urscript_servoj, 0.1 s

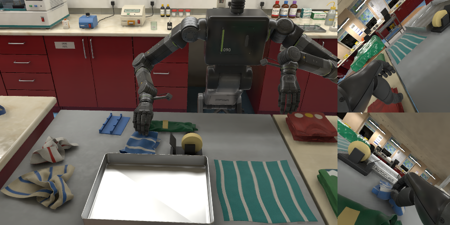R joints -17 49 6 113 7 -20 43, 468 -403 837, 60 0 -80, 80 0 60, 0, tips 15 49 120, 17 62 126, 3 57 125, -13 53 122, -27 55 109. L joints 48 52 -53 141 31 -90 63, 393 161 927, 14 -2 -99, -98 13 -14, 62, tips 15 -8 124, 21 -85 125, 4 -85 125, -13 -86 122, -28 -88 109. Torso joints 277. Base. Camera 1460 -261 1520, -86 -4 -51, -5 100 0
servoj([-0.3008, 0.8635, 0.0968, 1.9638, 0.1161, -0.3476, 0.7539]) # right
rq_move(255) # right
set_thumb([0.015, 0.049, 0.120]) # right
set_index([0.017, 0.062, 0.126]) # right
set_middle([0.003, 0.057, 0.125]) # right
set_ring([-0.013, 0.053, 0.122]) # right
set_little([-0.027, 0.055, 0.109]) # right
servoj([0.8401, 0.9034, -0.9258, 2.4669, 0.5350, -1.5792, 1.0917]) # left
rq_move(89) # left
set_thumb([0.015, -0.008, 0.124]) # left
set_index([0.021, -0.085, 0.125]) # left
set_middle([0.004, -0.085, 0.125]) # left
set_ring([-0.013, -0.086, 0.122]) # left
set_little([-0.028, -0.088, 0.109]) # left
set_torso([0.277])
set_base([0.000, 0.000, 0.0000])

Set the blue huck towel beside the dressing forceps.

servoj([-0.3285, 0.8833, 0.1028, 1.9780, 0.1330, -0.3656, 0.7599]) # right
set_thumb([0.020, 0.072, 0.107]) # right
set_index([0.019, 0.038, 0.117]) # right
set_middle([0.005, 0.048, 0.120]) # right
set_middle([0.004, -0.086, 0.125]) # left
set_base([0.000, 0.000, 0.0001])
